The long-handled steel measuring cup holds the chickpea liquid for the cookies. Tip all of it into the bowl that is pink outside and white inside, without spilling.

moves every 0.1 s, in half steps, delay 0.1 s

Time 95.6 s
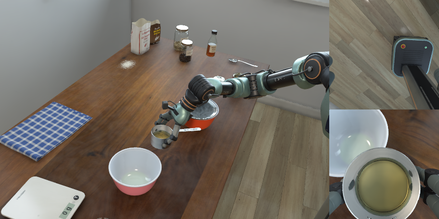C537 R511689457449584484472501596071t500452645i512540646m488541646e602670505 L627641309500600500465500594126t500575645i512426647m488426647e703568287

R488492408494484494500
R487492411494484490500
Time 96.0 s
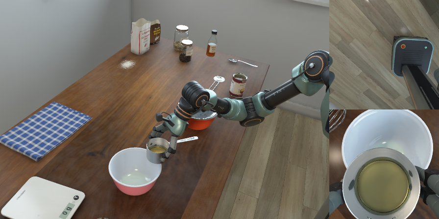C537 R508688437457587475461507592071t500452645i512540646m488541646e594677480 L627641309500600500465500594126t500575645i512426647m488426647e703568287

R495492455489490481500
R497494479491496484500
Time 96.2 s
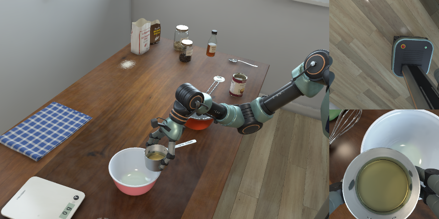C537 R507687430465589470457513589071t500452645i512540646m488541646e590676475 L627641309500600500465500594126t500575645i512426647m488426647e703568287

R502494495494498490500
hold
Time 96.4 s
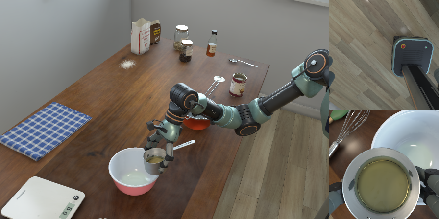C537 R507687428470589467457518588071t500452645i512540646m488541646e588674474 L627641309500600500465500594126t500575645i512426647m488426647e703569287

hold
hold
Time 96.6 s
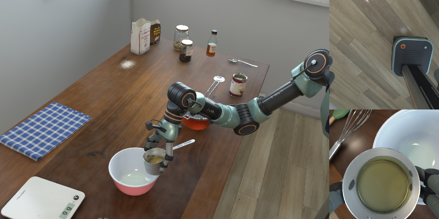C537 R507687428471590466456519588071t500452645i512540646m488541646e588674474 L627641309500600500465500594126t500575645i512426647m488426647e703569287

R500498500497504495500
R499496498493506488500
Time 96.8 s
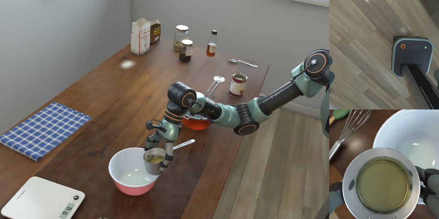C537 R507687428471590466457519588071t500452645i512540646m488541646e588674474 L627641309500600500465500594126t500575645i512426647m488426647e703569287

R496496497489510481500
R495496496485514474500
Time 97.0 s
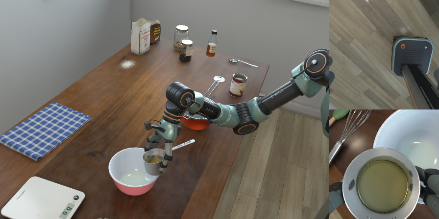C537 R507687428475590464460524589071t500452645i512540646m488541646e586672474 L627641309500600500465500594126t500575645i512426647m488426647e703568287

R494496494483516470500
R493498495483516470500
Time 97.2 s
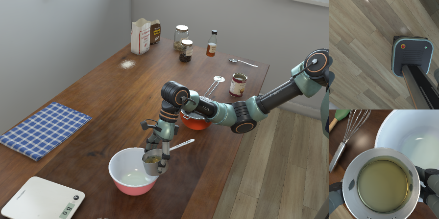C537 R506687427483590460468533589071t500452645i512540646m488541646e583670473 L627641309500600500465500594126t500575645i512426647m488426647e703568287

R491500496482516471500
R492500498480518472500
